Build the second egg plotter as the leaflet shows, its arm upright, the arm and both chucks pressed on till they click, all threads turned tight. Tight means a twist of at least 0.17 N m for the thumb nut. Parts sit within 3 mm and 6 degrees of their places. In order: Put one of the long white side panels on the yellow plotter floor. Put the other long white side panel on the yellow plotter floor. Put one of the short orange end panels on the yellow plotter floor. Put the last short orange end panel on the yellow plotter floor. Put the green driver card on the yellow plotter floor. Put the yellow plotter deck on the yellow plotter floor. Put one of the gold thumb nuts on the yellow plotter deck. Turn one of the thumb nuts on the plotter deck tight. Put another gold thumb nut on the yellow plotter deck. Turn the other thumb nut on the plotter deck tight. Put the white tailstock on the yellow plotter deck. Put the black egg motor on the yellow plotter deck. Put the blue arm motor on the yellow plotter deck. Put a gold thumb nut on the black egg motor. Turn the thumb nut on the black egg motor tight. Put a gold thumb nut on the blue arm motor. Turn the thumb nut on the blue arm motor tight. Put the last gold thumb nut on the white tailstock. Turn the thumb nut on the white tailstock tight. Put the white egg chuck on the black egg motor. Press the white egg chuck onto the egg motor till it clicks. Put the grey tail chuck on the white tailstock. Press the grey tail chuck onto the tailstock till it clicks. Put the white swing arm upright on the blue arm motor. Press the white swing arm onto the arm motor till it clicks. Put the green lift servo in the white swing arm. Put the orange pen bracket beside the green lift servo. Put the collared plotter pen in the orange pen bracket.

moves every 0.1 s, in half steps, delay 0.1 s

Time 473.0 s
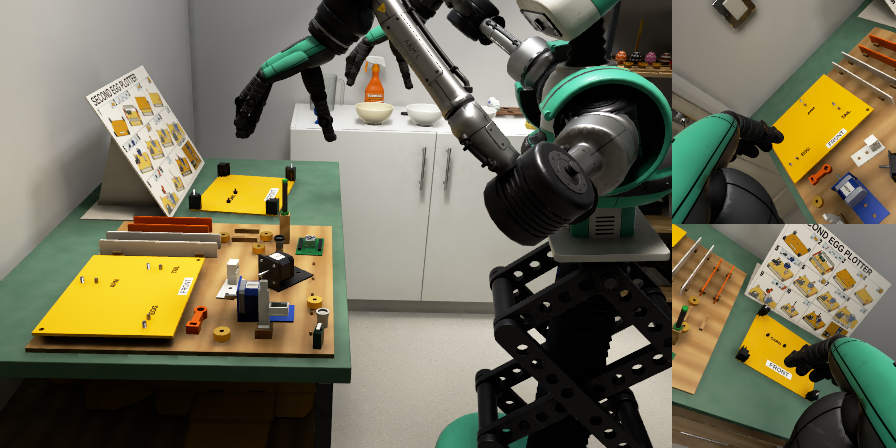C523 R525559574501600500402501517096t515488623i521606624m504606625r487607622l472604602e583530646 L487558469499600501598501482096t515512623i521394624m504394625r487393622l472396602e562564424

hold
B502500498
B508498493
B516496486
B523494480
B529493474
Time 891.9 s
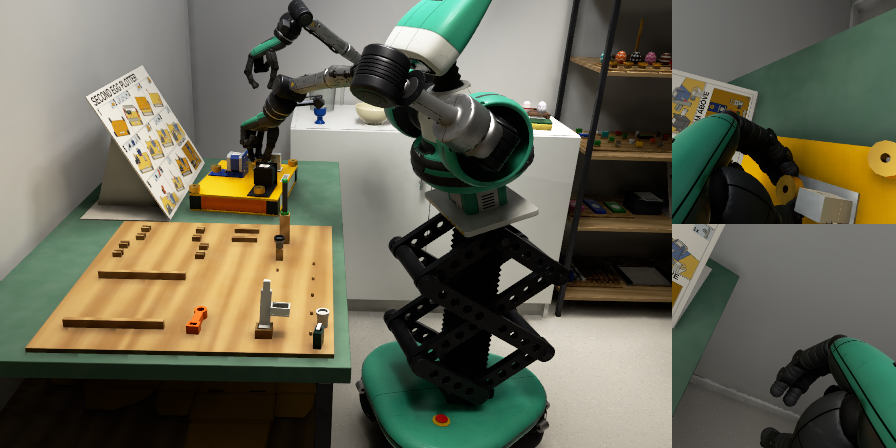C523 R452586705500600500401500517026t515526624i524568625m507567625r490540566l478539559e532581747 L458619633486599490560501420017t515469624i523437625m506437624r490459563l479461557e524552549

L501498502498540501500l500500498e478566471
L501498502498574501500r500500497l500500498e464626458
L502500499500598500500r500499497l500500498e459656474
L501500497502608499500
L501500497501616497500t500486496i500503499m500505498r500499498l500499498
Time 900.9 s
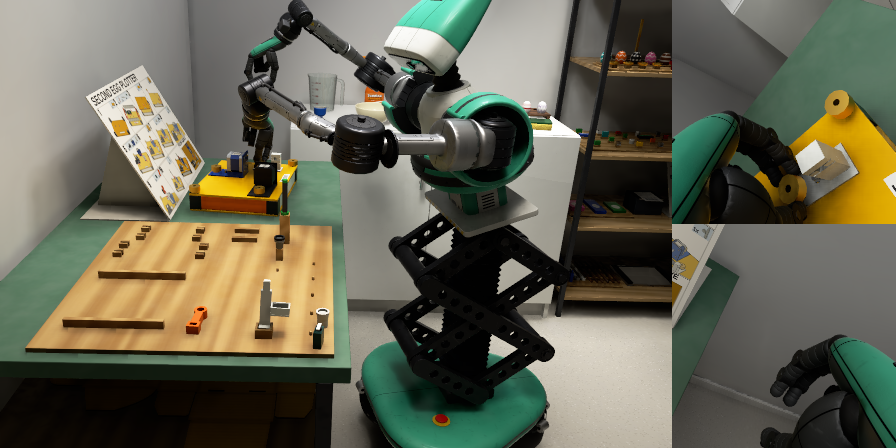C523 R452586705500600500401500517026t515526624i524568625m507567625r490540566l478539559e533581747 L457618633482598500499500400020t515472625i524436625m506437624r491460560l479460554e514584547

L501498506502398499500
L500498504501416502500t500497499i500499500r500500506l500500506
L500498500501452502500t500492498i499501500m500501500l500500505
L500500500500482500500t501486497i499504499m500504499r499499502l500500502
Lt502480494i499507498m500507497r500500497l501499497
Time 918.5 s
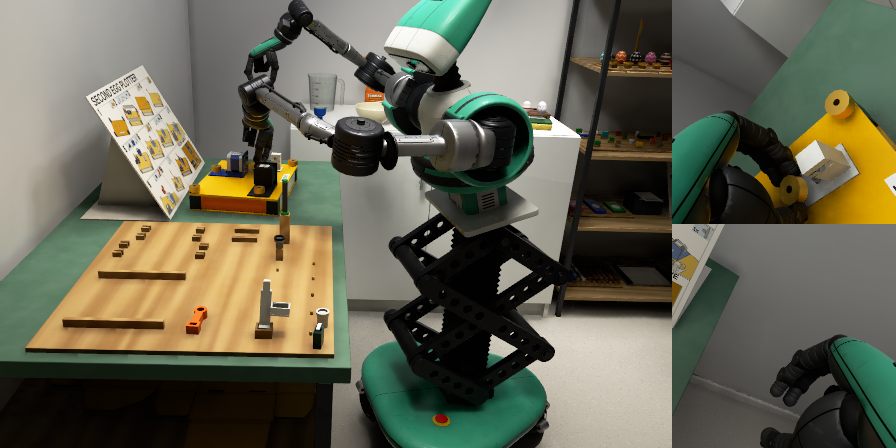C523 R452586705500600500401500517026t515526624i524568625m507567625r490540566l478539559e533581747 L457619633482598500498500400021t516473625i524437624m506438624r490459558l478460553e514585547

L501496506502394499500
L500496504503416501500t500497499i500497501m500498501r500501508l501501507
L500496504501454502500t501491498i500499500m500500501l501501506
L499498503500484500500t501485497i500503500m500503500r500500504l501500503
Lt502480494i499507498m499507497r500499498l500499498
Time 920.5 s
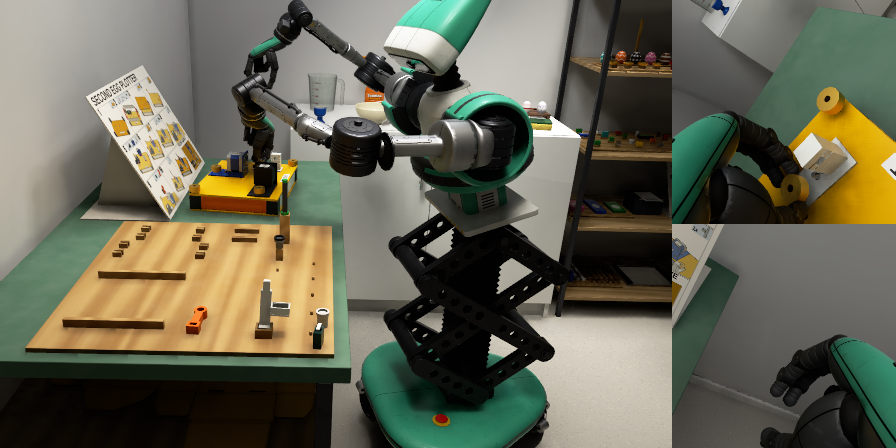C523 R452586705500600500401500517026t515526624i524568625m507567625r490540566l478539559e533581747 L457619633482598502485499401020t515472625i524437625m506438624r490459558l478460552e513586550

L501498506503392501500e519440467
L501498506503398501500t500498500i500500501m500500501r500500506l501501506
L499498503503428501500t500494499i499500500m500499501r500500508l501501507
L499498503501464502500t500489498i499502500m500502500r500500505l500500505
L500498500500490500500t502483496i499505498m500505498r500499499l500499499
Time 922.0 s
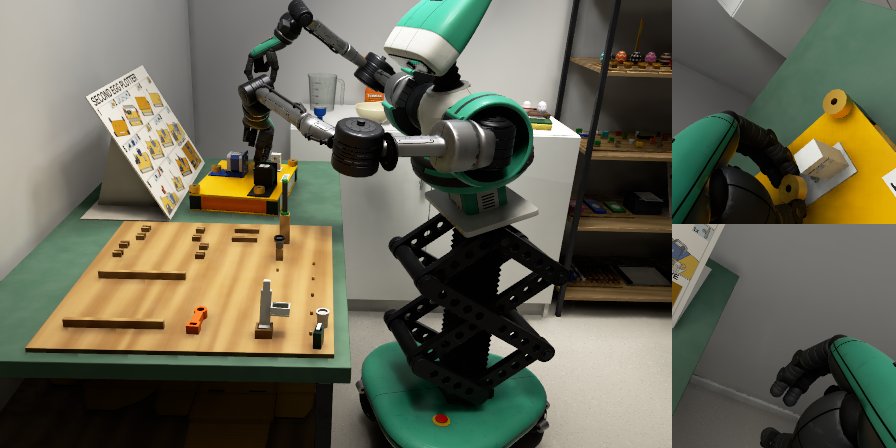C523 R452586705500600500401500517026t515526624i524568625m507567625r490540566l478539559e532581747 L457619633482598503478499402017t516470624i523437625m506439624r490458557l479459552e514585547

L501498506502504499500t499500500i500501500m500501500r500500501l500500501
L501498506500428500500t499501500i499500500m500499500e518486441
L502498504502394499500t499501500i500498500m500498500
L504498503503390501500t500501500i500497500m500497500
L503498505503392501500t501501500m500497500e519442467
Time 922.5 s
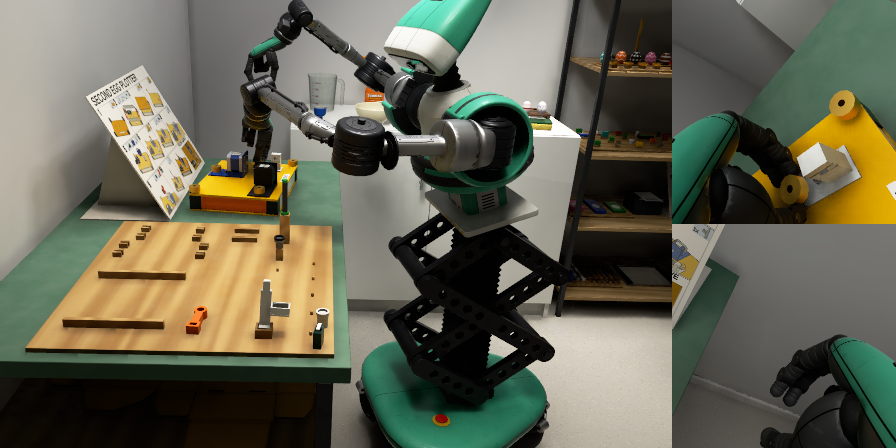C523 R452586705500600500401500517026t515526624i524568625m507567625r490540566l478539559e533581747 L457619633482598499504500400021t514474625i523436625m506438624r490458558l478459553e515584547

L501496506503398501500t501496499i500500501m500500501r500501507l501502506
L498496505503428501500t500495499i500499500m500499501r500502508l501502507
L499498503500464500500t501489498i500502500m500502500r500501506l501501505
L501498502500490500500t502483496i500505498m500504498r500500499l500499499
L501498502500500500500t503479494i499507498m500507497l501500497
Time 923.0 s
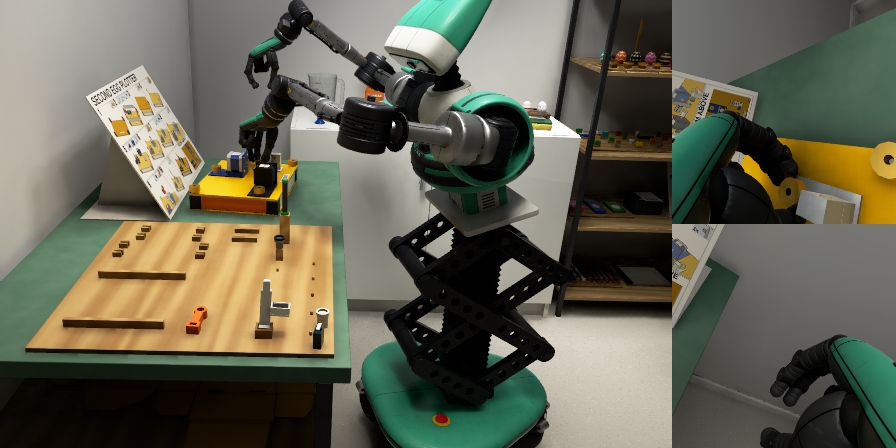C523 R452586705500600500401500517026t515526624i524568625m507567625r490540566l478539559e533581747 L457619633486598490561501420022t513473625i523435625m506437625r490460565l479461559e517574543

L500498504500504500500r500500497l501500497
L498498505499506498500r500500497l500500498
L500498504499534498500t504482495i500504499m499505498l500500498
L502498504500572500500r500500497l500500498
L501498502500598500500r500500497l500499498
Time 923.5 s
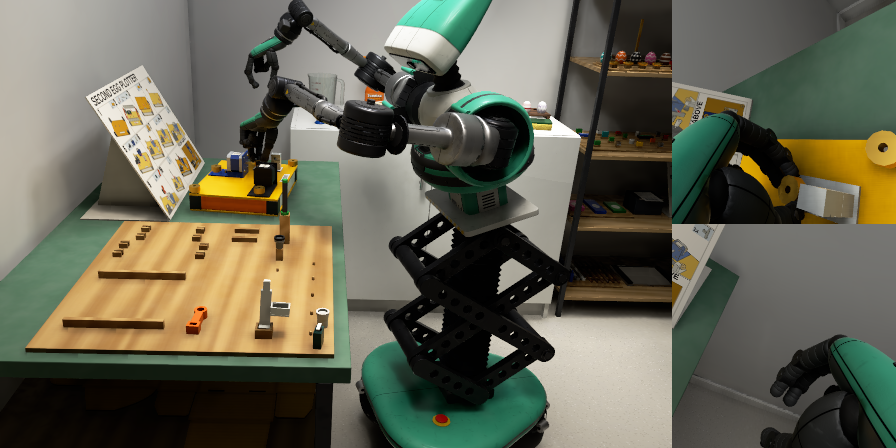C523 R452586705500600500401500517026t515526624i524568625m507567625r490540566l478539559e533580747 L458619633484598492548500412017t514471624i523438624m506440624r491460560l479461555e517575542

L501498502500606500500t502482495l500499498e479550534
L501498502501610497500t500484495m500503499r499499498l500499498
L501498502501616497500t499485496
L502498504502586499500t499491497i499503499m500502499
L501498506502504499500t500499500i500501500m500501500r501500501l500500501e498496505
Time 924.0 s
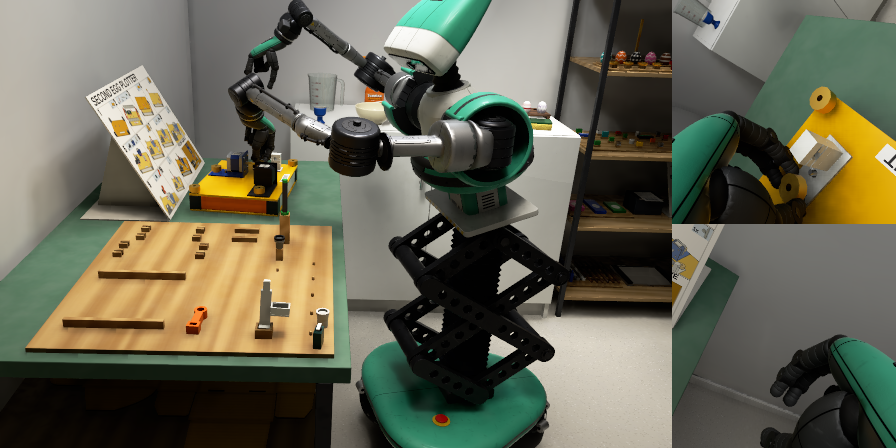C523 R452586705500600500401500517026t515526624i524568625m507567625r490540566l478539559e533581747 L457619633483598507460499409016t516470624i524437625m506439624r490459557l479459552e513586552

L501498506502428499500t500501500i500499500m500499500r501501501e518482441
L503498505502394499500t500501500i500498500m500498500
L503498505502390499500t501501500i500498500m500497500
L503498505502392499500
L501498506503398501500t501497500i500499501m501499502r499500506l501501506e512434493
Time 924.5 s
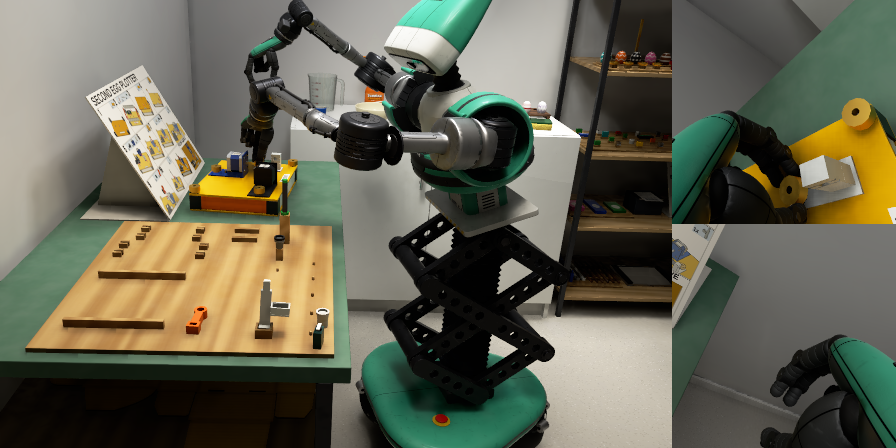C523 R452586705500600500401500517026t515526624i524568625m507567625r490540566l478539559e533581747 L457619633483598496523500403022t515474625i524435625m506438624r491460558l478459553e516581544

L500496504501428502500t500496499i500498500m501498501r499500508l501501507
L500496504501464502500t501490498i500501500m500501500r499500506l500501505
Lt502484496i499504499m500504498r500499500l500500499
Lt503479494i499507498m499506497r500500497
L499498503
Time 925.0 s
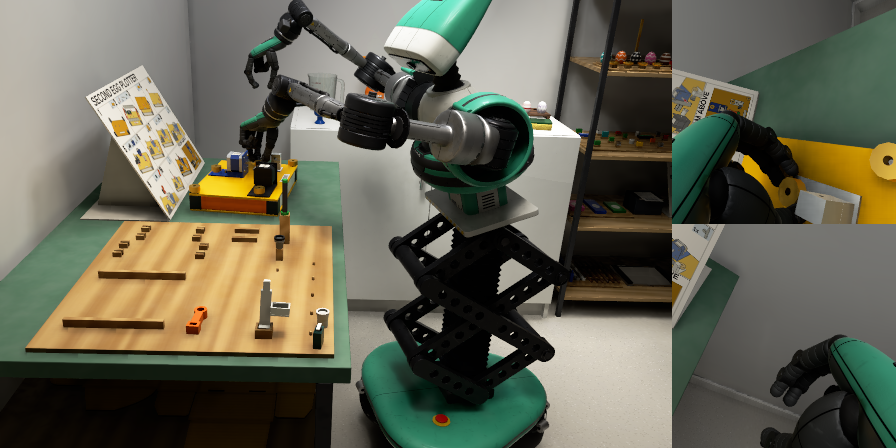C523 R452586705500600500401500517026t515526624i524568625m507567625r490540566l478539559e532581747 L458619633486598490561501421020t514472625i523436624m506438624r490460564l479461558e518572543

Lt503480494i500504499m500505498r500500497l501499498
Lr500500497l501499498
L497496504500514500500l501499498
L499498503499550498500r500499497l500500498
L499498503499582498500t502481494l500500498
L499498503500600500500r500499497l500500498
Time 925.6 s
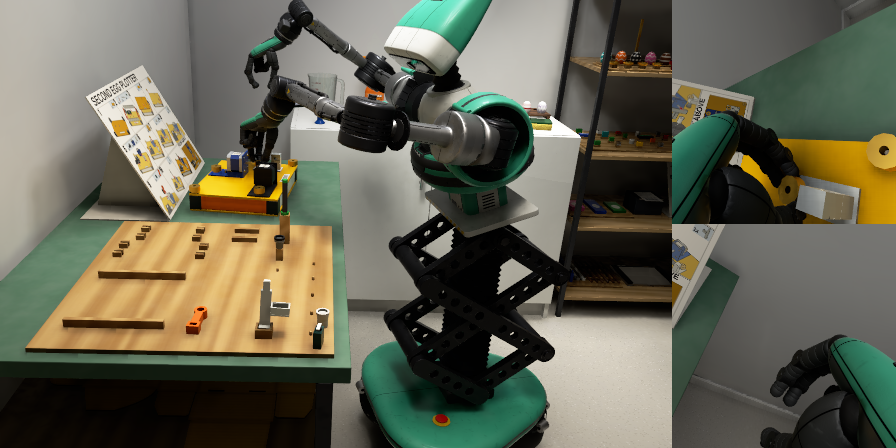C523 R452585705500600500401500517026t515526624i524568625m507567625r490540566l478539559e533581747 L458619633484598491550500413017t515471624i523438624m507439624r490460560l479460554e518574542

L499498503502606499500l500499498
L499498503502612499500t500482495r500499498
L499498503501618497500t499483495
L502498504502564499500t499493498i499503499m500502499
L504498507502476499500t500501500i500501500m500499500r500501501l500501501e507496478
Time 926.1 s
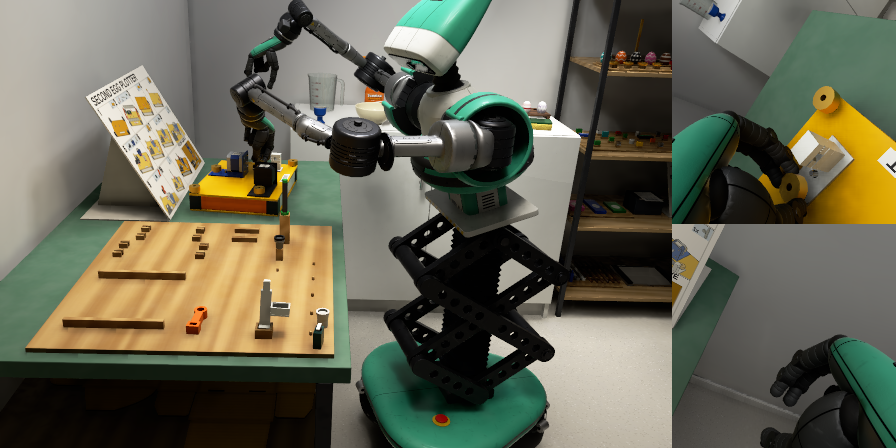C523 R452586705500600500401500517026t515526624i524568625m507567625r490540566l478539559e533581747 L457619633483598506463499407016t516469624i524436625m507439624r490458556l478459551e512586553

L503498505500412500500t500502500i500499500e522482430
L503498505502392499500t500502500i500498500m500497500
L503498505503392501500m500498500
L502498508503394501500e516438475
L501496506503404501500t500498500i500500501m500500502r500500509l501501507e511432499
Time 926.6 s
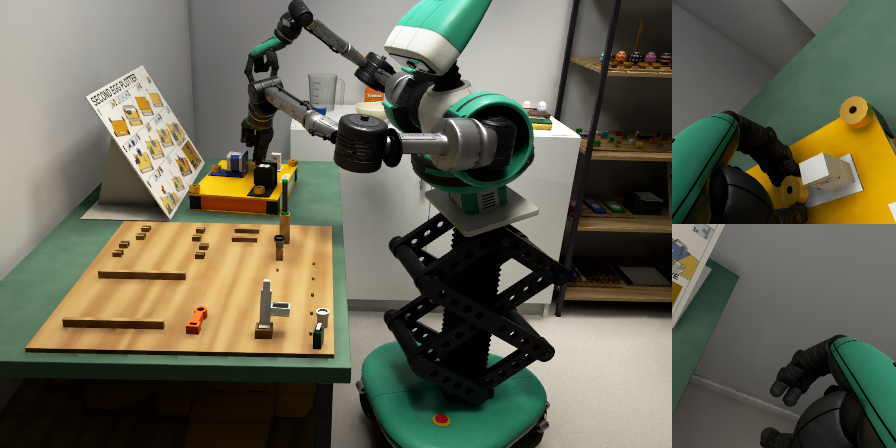C523 R452586705500600500401500517026t515526624i524568625m507567625r490540566l478539559e533581747 L457619633482598496519500402023t515474624i524435624m507437624r490459557l478460552e516581543

L500496504503438501500i500502501
L499496503500472500500
L500500500500494500500t501493499i500499500m500500499r499500502
L498500501500502500500t501488497i500501499m500502498r500500498l500500499
L501500502500504500500t502482495i499504498m499505497r500500497l500500497
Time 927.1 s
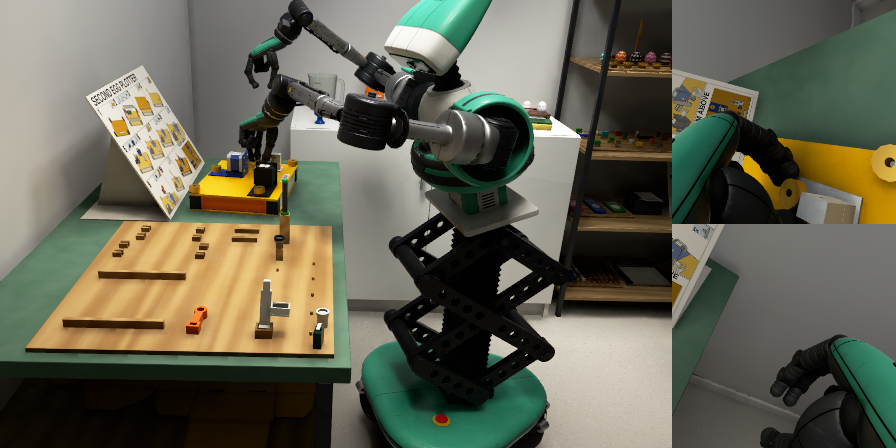C523 R452586705500600500401500517026t515526624i524568625m507567625r490540566l478539559e533581747 L457619633486598490561501421023t514475625i524436625m507437625r490460566l479461559e518572543

L499498503500512500500t502480494i499506498m499506498r500500497
L499498503500546500500r500500497l501500497
L499498503500580500500r500500497
L498498501500602500500r500500497l501499498
L498498501500608500500t500482495r500500497l500500498
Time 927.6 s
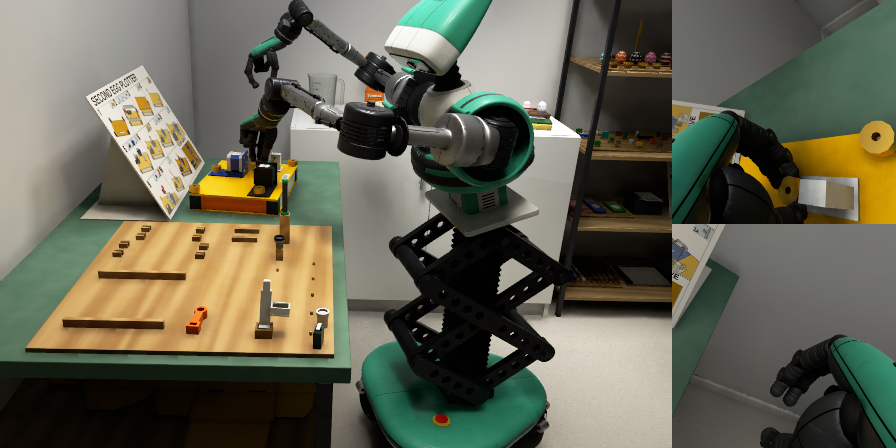C523 R452586705500600500401500517026t515526624i524568625m507567625r490540566l478539559e533581747 L458619633483598494536500407017t516472624i523439624m506440624r490460562l479461555e517577542

L498500501502612499500l500500498
L499500503501616497500t498484496i499505499r500500498l500500498
L502498504502564499500t499493498i500503499m500502499r500500499l500499500
L501498506500476500500t500501500i500501500m500499500r500500501l500500501
L501498506500410500500t500501500i500499500e521482428
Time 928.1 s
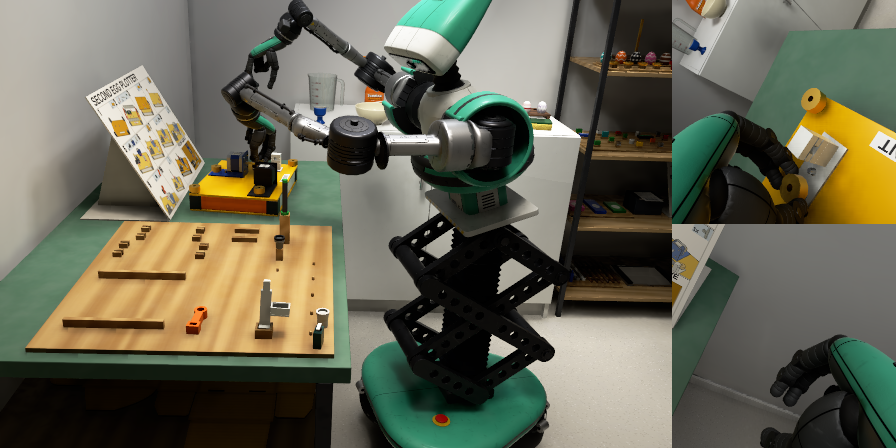C523 R452586706500600500401500517026t515526624i524568625m507567625r490540566l478539559e533581747 L457619633484598508454500411017t517471624i523437624m506440623r491460558l479460553e512587556

L503498505502390499500t500501500i500498500m500498500
L503498505503392501500
L501498506501394502500m500499500
L500498504501404502500t499498500i500500501m501499502r499500506l500501506e509438500
L500498504503438501500t500494499i500498501m501498501l500501505
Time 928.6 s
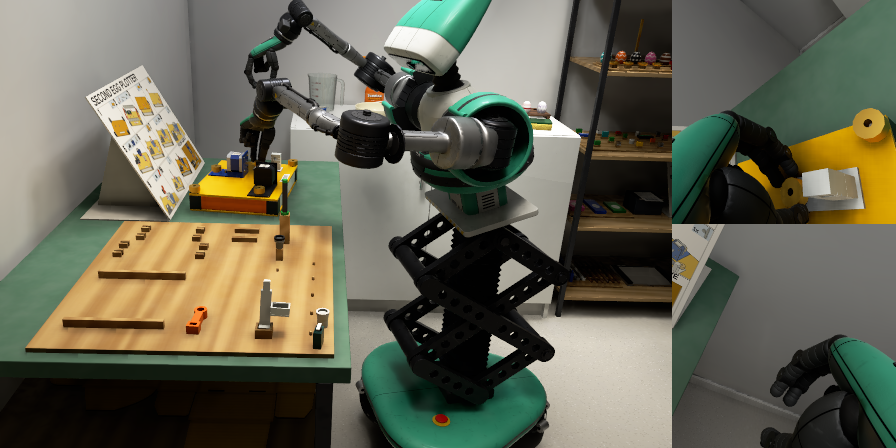C523 R452586705500600500401500517026t515526624i524568625m507567625r490540566l478539559e533581747 L457619633484598493536500407023t516475625i523435624m506438624r491460560l479460554e517578543

L501498502501474502500t501488498i500501500m500501500r500499503l500500503
Lt503481496i499504499m500504498r500499498l501499498
L501498502500502500500t503479494i499506498m499506498r500500497
Lt503480494i499506498m500506498r500500497l501499497
L498498505499512498500r500500497
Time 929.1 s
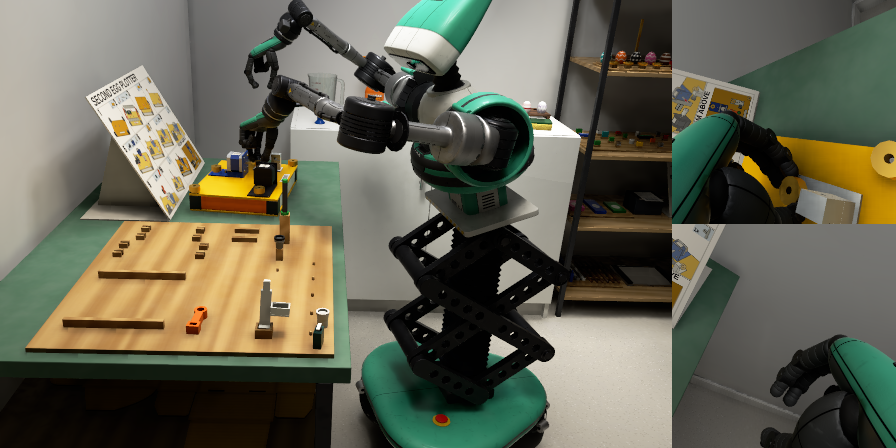C523 R452586705500600500401500517026t515526624i524568625m507567625r490540566l478539559e532581747 L457619633485598490560501420018t513471625i523438624m506439624r490460563l479460557e517573543

L500498504497546499500i500504499l500500498
L502498504498582501500r500500497l500500498
L501498502500602500500l500500498
L501498502502608499500t502483495r500499497l500499498
L501500502501612497500t500484495l500499498
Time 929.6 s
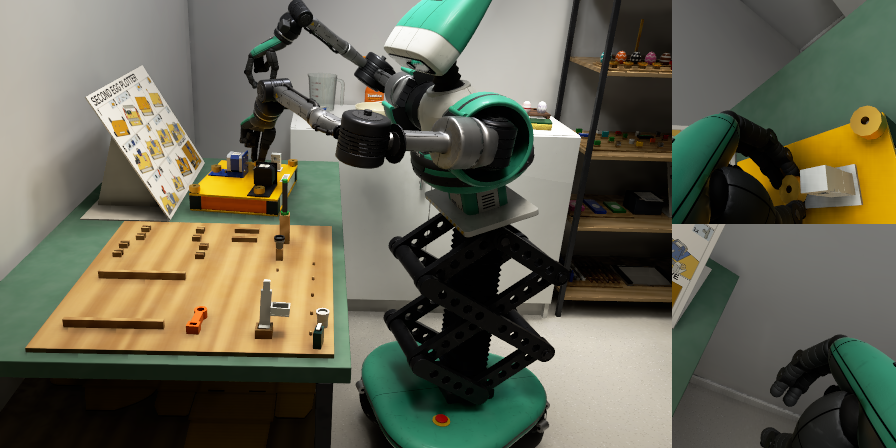C523 R452586705500600500401500517026t515526624i524568625m507567625r490540566l478539559e533581747 L457619633482598496519500402016t515471624i523438624m506440624r490460559l479460554e516581543

L501500502502616499500t499485496i499504499m500503499
L502498504502564499500t499493498i500502499m500502499
L501498506502476499500t500501500i500501500m500499500r500501501l500501501e505496479
L501498506500412500500t500501500i500499500
L502498504500392500500t500501500i500498500m500498500
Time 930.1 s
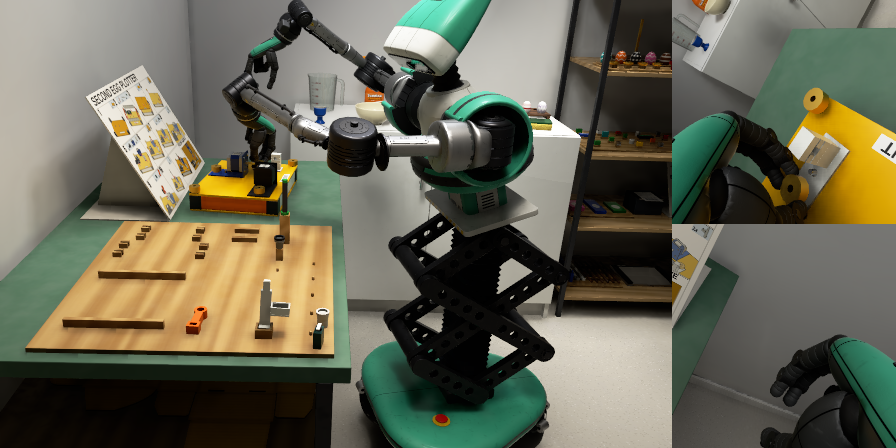C523 R451586706500600500401500517026t515526624i524568625m507567625r490540566l478539559e532581747 L457619633483598506464500407018t516472624i523438624m506441624r490459557l478459552e513587553

L503498505500392500500i500498500m500498500e525452448
L503498505503394501500m500498500
L500496504503404501500t500497500i500500501m500499502r500500508l501501507
L499498503503438501500t501494499i500498501m500498501
L499498503500472500500t502488498i500501500m500502500r500499505l501500504e500478509
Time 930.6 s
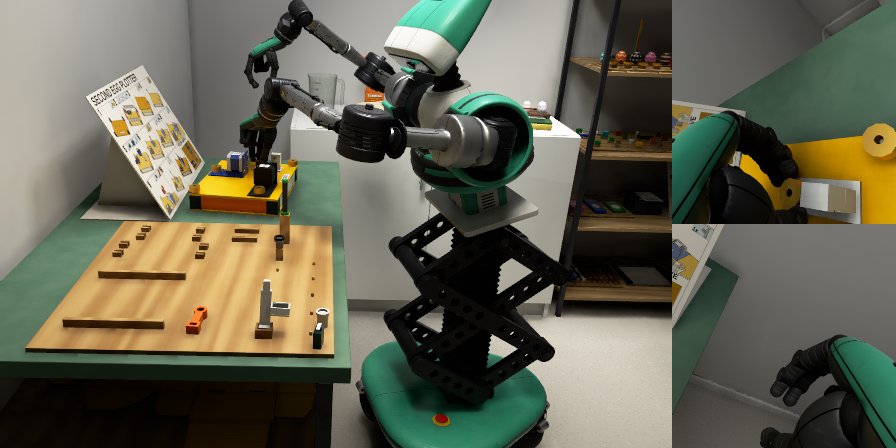C523 R452586706500600500401500517026t515526624i524568625m507567625r490540566l478539559e533581747 L457619634484598493544501410023t514475625i523435624m506438624r490460558l478460553e517576543

Lt503482496i499504499m500505498r500499498l500499498
Lt503479494i499506498m499506497r500500497l501500497
Lr500500497l500500497
Lt503480494i500504499m500506498r500500497l500500498
Lm500506498l500500498
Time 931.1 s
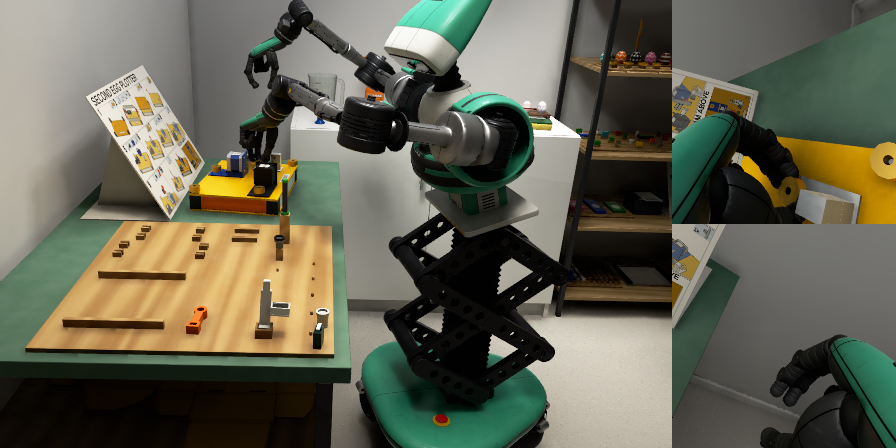C523 R452586705500600500401500517026t515526624i524568625m507567625r490540566l478539559e532581747 L458619633486599490561501421018t514472624i523439624m506439624r491460562l479461556e517573543

L497498504498524501500r500500497l501499498
L499500503498562501500t502481494r499500497l501499498
L501500502500592500500t502482495i500502499m500504498l500499498
L500500500502604499500t501484496i500501500m500504499r500499498
L498500501501610497500t500485496m500503499l500499498
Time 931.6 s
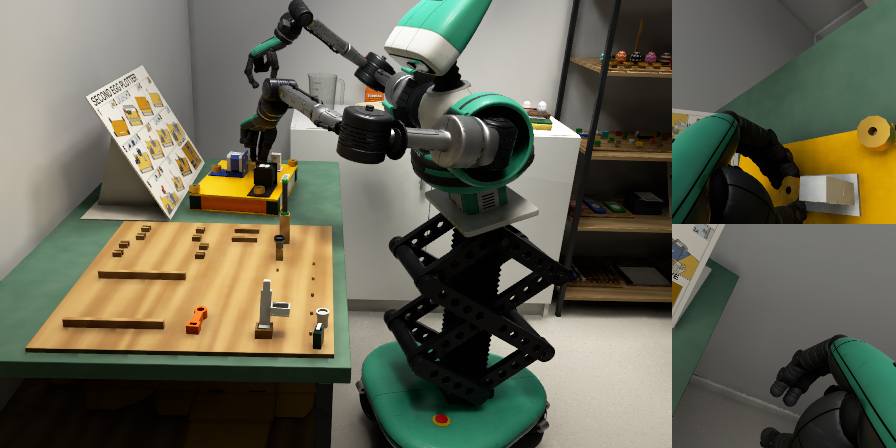C523 R452586705500600500401500517026t515526624i524568625m507567625r490540566l478539559e533581747 L458619633483598495530500405017t515471624i523439624m506440624r490460558l479459553e517579542

L499500503499616498500t499486496r500499499l500499499
L502500504502606499500t499490497m500502499
L502500504502532499500t500497500i500501500m500501500l500500501
L501500506500446500500t500501500i500500499m500499500r500501501l500501501e512494455
L503500505500398500500t500501500i500498500m500498500
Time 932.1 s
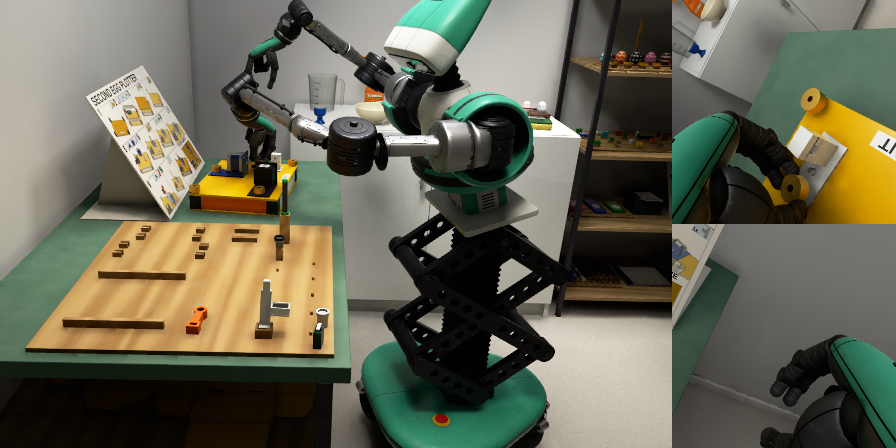C523 R451586706500600500401500517026t515526624i524568625m507567625r490540566l478539559e533581747 L457619633484598508456500410017t516471625i524437625m506441624r490459557l478458551e512588555

L505498504503390501500t501501500i500498500m500497500
L503498505503394501500t502501499i500498500m500497500e521446459
L500498504502396499500i500499500
L499498503503416501500t500496499i500498500m500498501r500500508l501502507
L499498503501452502500t501490498i500501500m500501500
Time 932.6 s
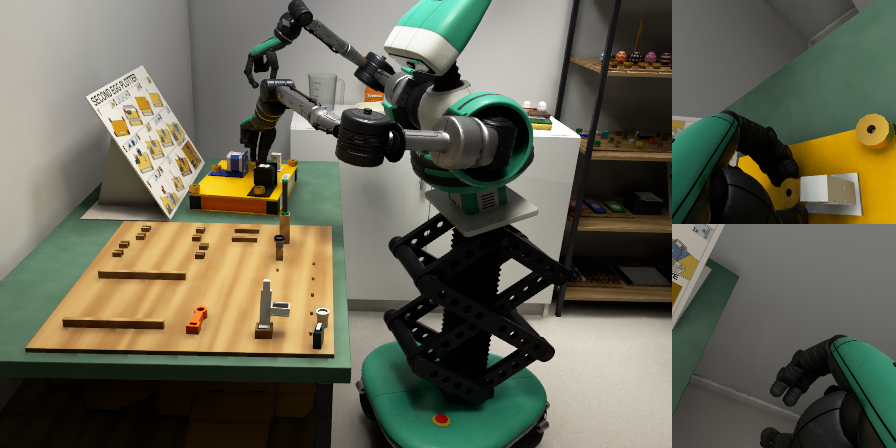C523 R452585705500600500401500517026t515526624i524568625m507567625r490540566l478539559e533580747 L457619634484598493543500410024t515476624i524435624m506437624r490460558l478459552e517578543

Lt501484497i499504499m500504499r500499504l501500503
Lt502479495i499507499m500507498r500500497l500499498
L498498501500504500500i499506499m500506498r500500497l501500497
Lr500500497l500500498
L497500504500524500500r500500497l501499498
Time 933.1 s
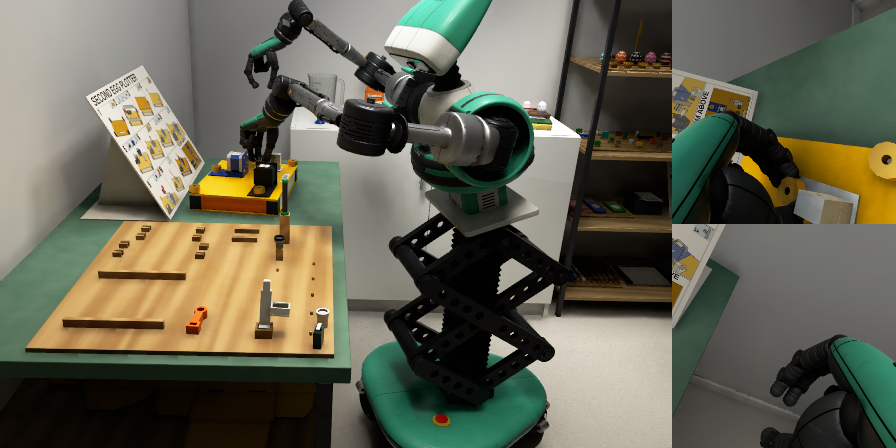C523 R452586705500600500401500517026t515526624i524568625m507567625r490540566l478539559e533580747 L458619633485598490560501420017t516471624i523439624m506439624r490460562l479460556e517575543

L498500501499560498500l500499498
L498500501499592498500t500483495i500502499r500500497l500499498
L497500499500606500500t500484495i500501499m500504498l500500498
L498500501502610499500r500499498l500499498
L496500502502614499500t498485496e472528576
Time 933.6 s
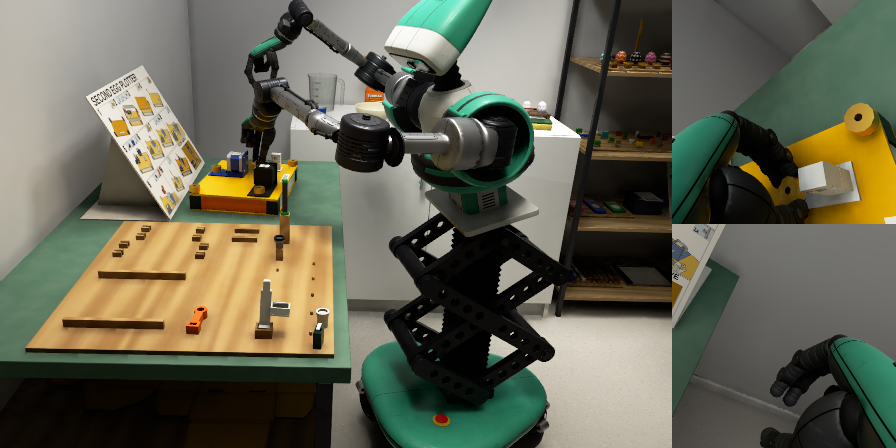C523 R452586705500600500401500517026t515526624i524568625m507567625r490540566l478539559e533580747 L458619633482598498511500401017t517471624i523439624m506439624r490460558l479460553e516583544

L496500502502604499500t498489497m500504499
L498500505502530499500t499496499i500501500m500501500
L499500507500444500500t499501500i499500500m500499500r500501501l500501501e514492454
L501500506500398500500t499501500i500499500m500498500
L502498504503390501500t500501500i500499500m500497500
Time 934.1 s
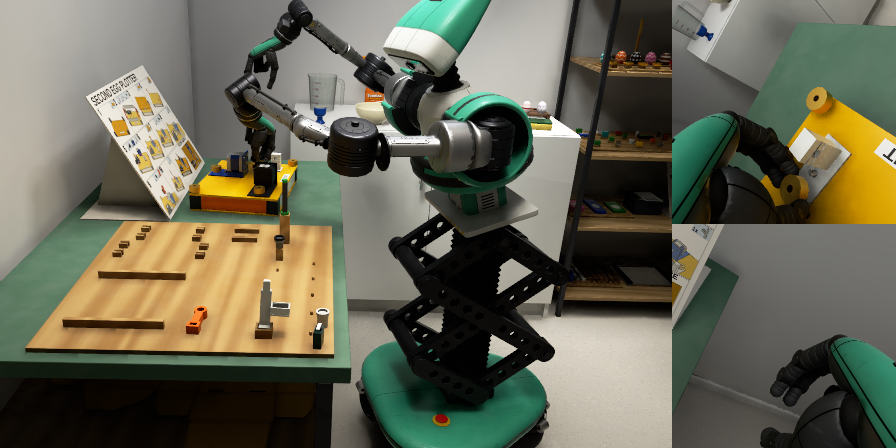C523 R451586706500600500401500517026t515526624i524568625m507567625r490540566l478539559e532581747 L457619633483598504471499404019t518472624i524437624m507439624r491459557l479459552e513586551

L501498506503392501500e521444459
L501498506503394501500i500501500
L500498504503416501500t499497499i500501501m500501501r499500508l501501507
L499498503503454501500t498492499i500498501m500500501
L498498501500484500500t499486497i500501500m499503499r500499504l500500504
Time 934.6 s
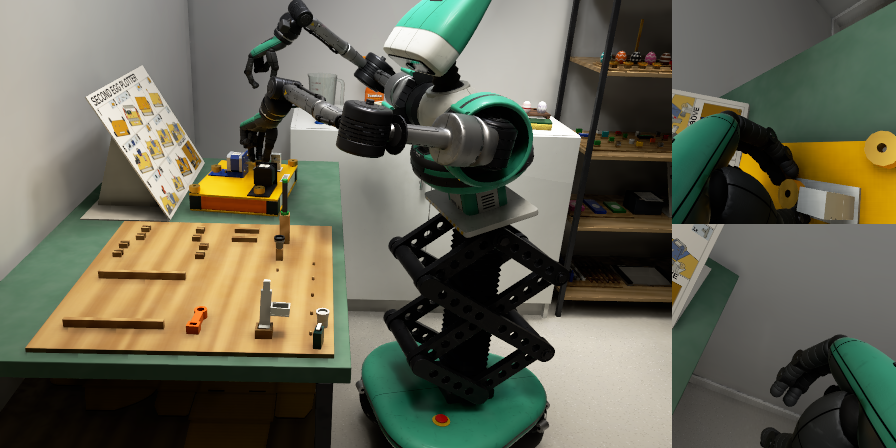C523 R452586706500600500401500517026t515526624i524568625m507567625r490540566l478539559e532581747 L457619634485598491555501417023t517475625i523437624m507436624r490460559l479460554e517574543

Lt501480495i499504499m499505498r500499498l500500498
L498498501498502501500t502480494i499505498r500500497
L498498501500504500500t501480494i499505498m500505498r500500497l501499498
L496498502500526500500i500504499r500500497l501499498
L498498501500562500500t501482495l501499498
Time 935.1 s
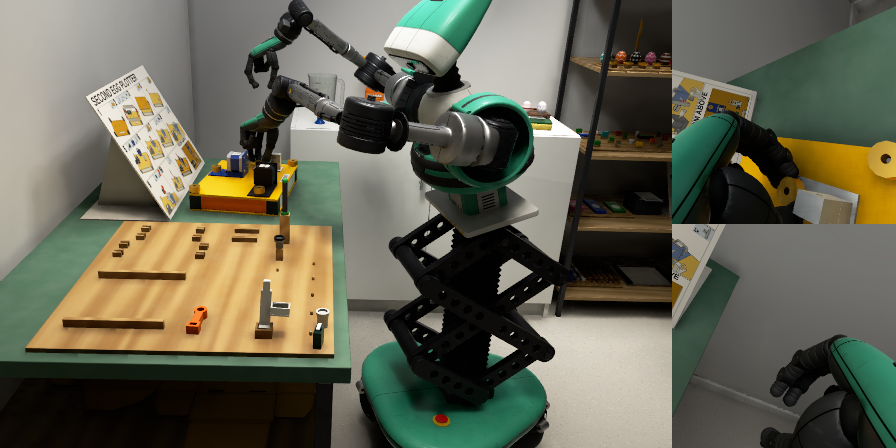C523 R452585705500600500401500517026t515526624i524568625m507567625r490540566l478539559e532581747 L458619633486598490560501420017t515471624i523438624m506439624r490460562l479461556e517573543

L498498501500592500500r500500497l500500498
L498498501500604500500l500500498
L498498501500608500500m500504499r500499497l500500498
L498498501500614500500t498484495l500499498
L498498501502604499500t498488497i499503499m500503499
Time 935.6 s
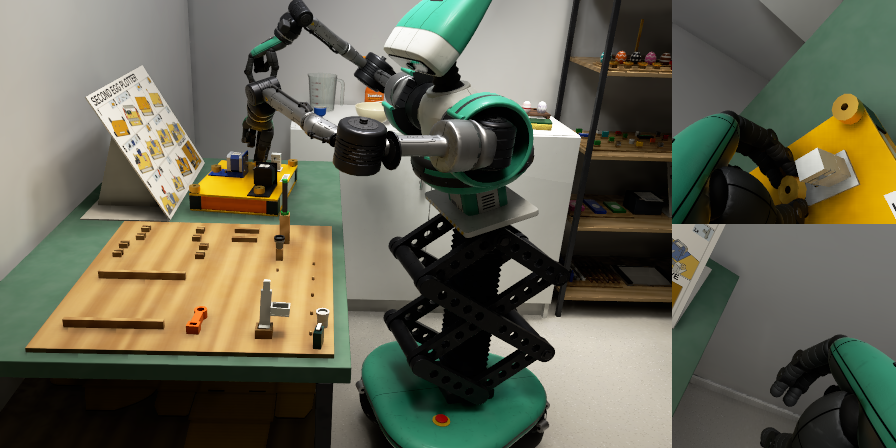C523 R452586705500600500401500517026t515526624i524568625m507567625r490540566l478539559e532581747 L458619633482598501493499400017t518470624i524438625m506439624r490459558l479460553e515585546

L498498505502530499500t499497499i500502499m500501499r500500501l500500501e493502529
L499498507502446499500t499501500i500501500m500500499
L500498504500398500500t499501500i500499500m500498500r500501501e525476423
L502498504502390499500t499501500i500498500m500496501
L501498506503392501500
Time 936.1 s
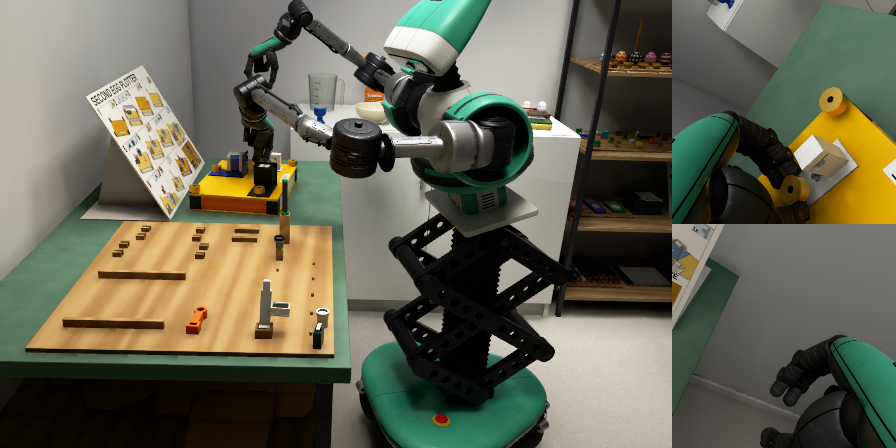C523 R452586705500600500401500517026t515526624i524568625m507567625r490540566l478539559e532581747 L457619633482598501489499401020t517473625i524438625m506440623r490459558l478459553e514585548

L501498506503394501500m500498500e516436483
L500498504503416501500t499495499i500498501m500498501r500500508l500502507
L499498503500454500500t499490498i499501500m500500501r500500507l501501506
L500500500500484500500t500484496i499504499m500503499r500499503l501500503
Lt503479494i499507498m500507498r500500497l501499497
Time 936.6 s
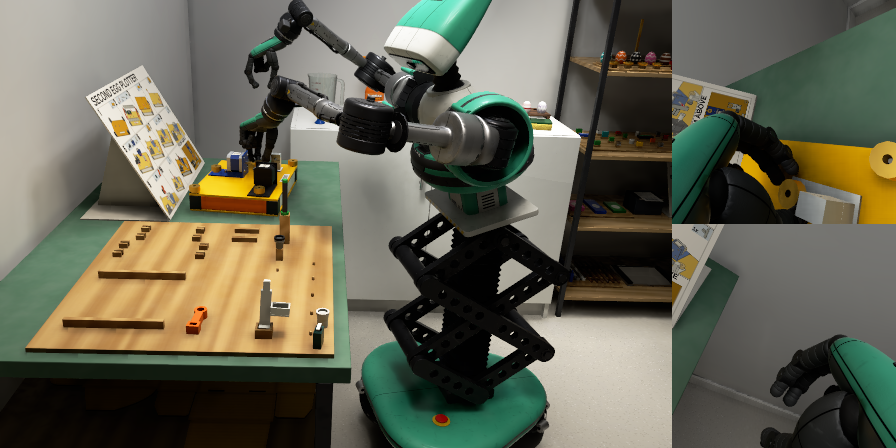C523 R452586706500600500401500517026t515526624i524568625m507567625r490540566l478539559e533581747 L457619634486599491560501420025t514475625i524435625m506436625r491460564l479461558e517574543

L498498501r500500497l501500497
Lt503481495r499500497l500500498
Li499504499r499500497l500500498
L497496504500506500500l500500498
L499496503499538498500r500499497l500499498
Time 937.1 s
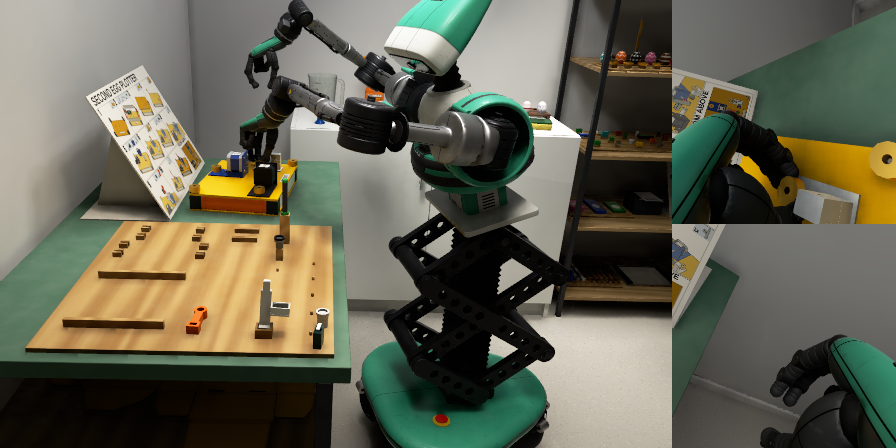C523 R452586705500600500401500517026t515526624i524568625m507567625r490540566l478539559e533581747 L458619633486598490561501421017t514471624i523439624m506440624r490460560l479460555e517574543

L499498503499574498500t502482495i500503499l500499498
L499498503500598500500t501484495m500502499r500499498l500499498
L500498500500608500500t500485495i500503499r500499498l500499498
L500498500500614500500t500486496i500502499m500501499
L498498501502618499500t499487496i499503499r500499499
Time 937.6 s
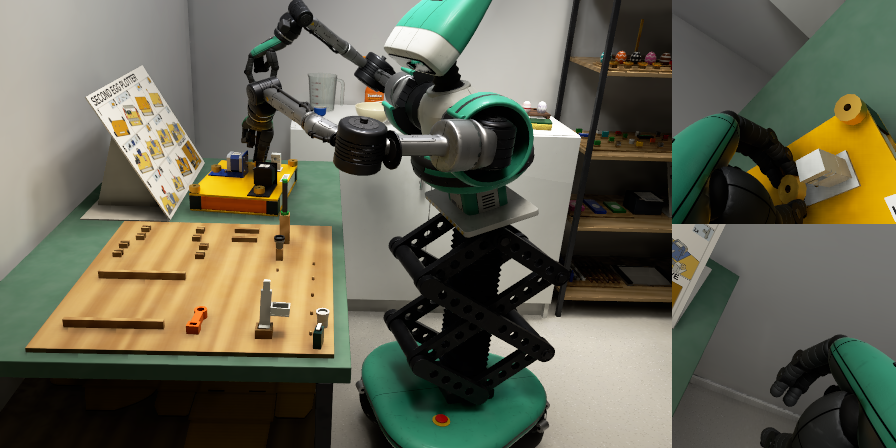C523 R452586705500600500401500517026t515526624i524568625m507567625r490540566l478539559e533581747 L457619633482598500496500400017t516470624i523437624m506439624r490458557l478459551e515584544

L499498503502580499500t499493498i500502499
L501498506502496499500t499500500i500501500m500501500r500500501l500500501
L501496506500422500500t499501500i500499500m500499500e519486438
L503498505502392499500t500501500m500497501
L503496505502390499500t501501500i500498500
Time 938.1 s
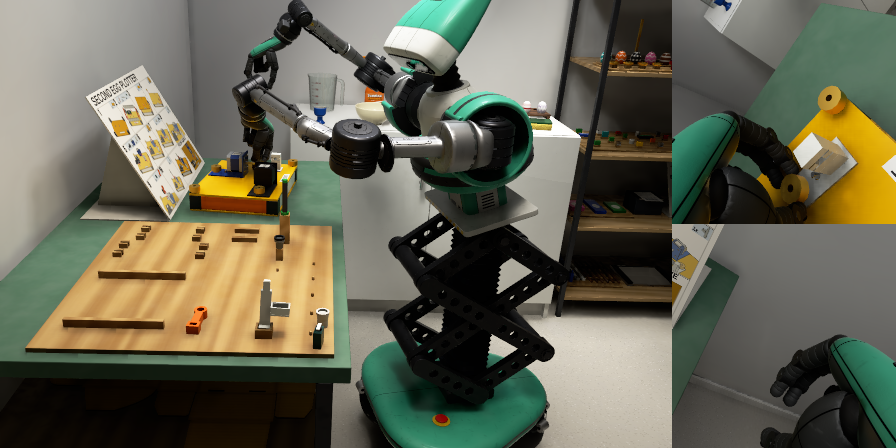C523 R451586705500600500401500517026t515526624i524568625m507567625r490540566l478539559e533581747 L457619633482598502487499401020t514473625i524436624m506439623r490458557l478458552e513587550

L503498505502394499500i500499500e516440471
L500498504501400502500t500497500i500499501m500500501r500502509l501503508
L499498503501430502500t500497500i500502501
L499498503501466502500
L500498500500492500500t502493499i500499500l500500501
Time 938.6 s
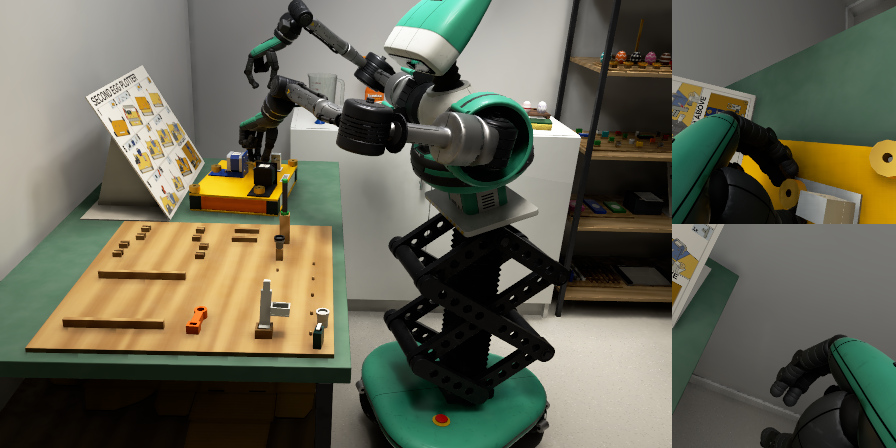C523 R452586706500600500401500517026t515526624i524568625m507567625r490540566l478539559e533581747 L457619634486598490560501420024t513475625i524436625m506437625r490460565l479461559e517574543

Lt502488497i500501499m500502499r500499499l500499498
L500498500499504498500t503482495i499503498m500505498r500500497l501500497
L499498503500508500500t503480494i499506498m500506497l501499497
L499498503500538500500r500500497
L501498502500574500500t503481495m500505498r500500497l501499498
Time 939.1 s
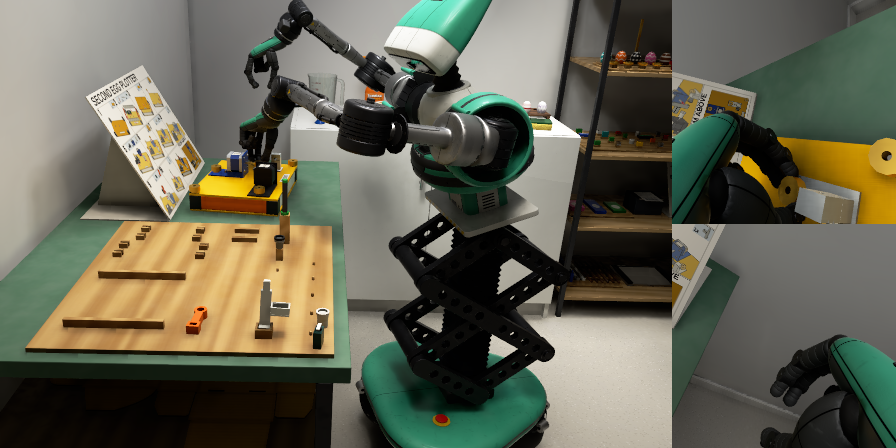C523 R452586705500600500401500517026t515526624i524568625m507567625r490540566l478539559e532581747 L457619633485598491557501418018t514472624i523438624m506439624r490460563l479461557e517574543

L501498502499600498500r500500497l500500498
L501498502499608498500t501482495i500504499r500500497l500500498
L501498502500612500500t500483495r500500497l500500498e475538561
L501498502502616499500t499484495l500499498
L502498504502578499500t499491498i499503499m500503499r500500499l500500499
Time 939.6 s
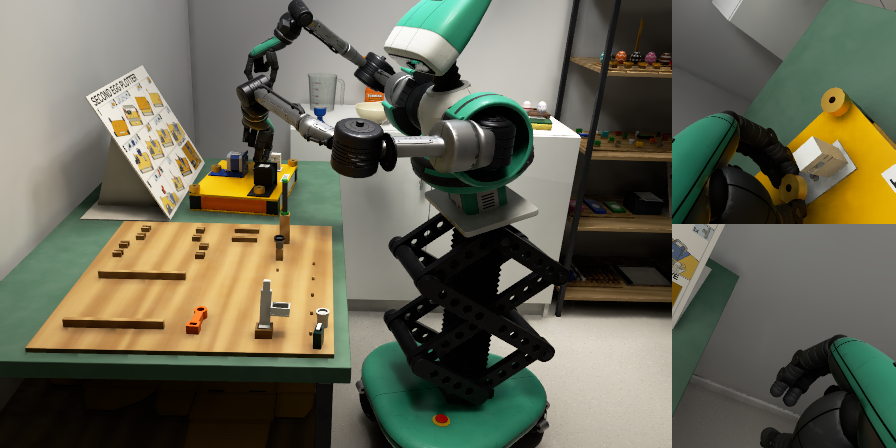C523 R452586705500600500401500517026t515526624i524568625m507567625r490540566l478539559e533581747 L457619633482598504476499403016t516470624i524437624m506440624r490460559l479460553e514586548

L501498506502492499500t500499500i500501500m500501500r500500501l500500501
L501498506500420500500t500501500i500499500m500499500e518484436
L502498504502392499500t500501500i500498500m500497500
L502498504502392499500t501501500i500498500m500497500
L503498505503394501500e517438473
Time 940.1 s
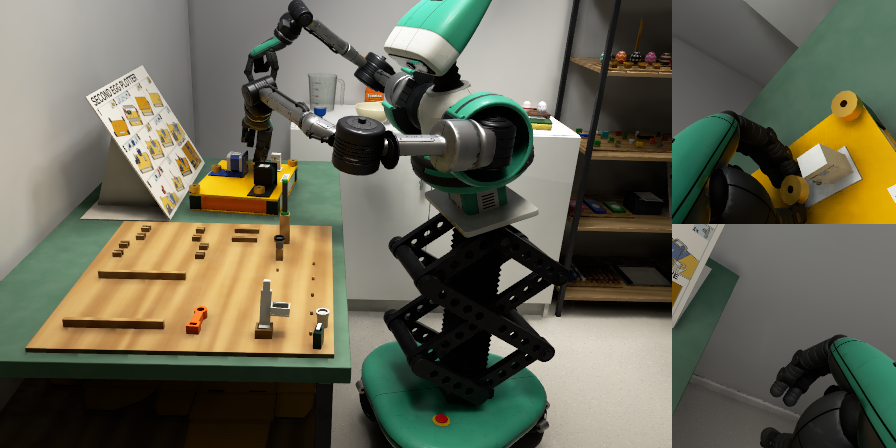C523 R452586705500600500401500517026t515526624i524568625m507567625r490540566l478539559e533581747 L457619633482598499506500400021t514474625i523436624m507439624r490460560l479460554e515584546

L501498506503400501500t500497499i500499501m500499501r500500506l500501506
L499498503503430501500i500502501
L499498503500466500500m500500501
L498498501498492501500t502491499i500500499l500500501
L498498501498502501500t502486497i500501499m500503499r500499498l501500498
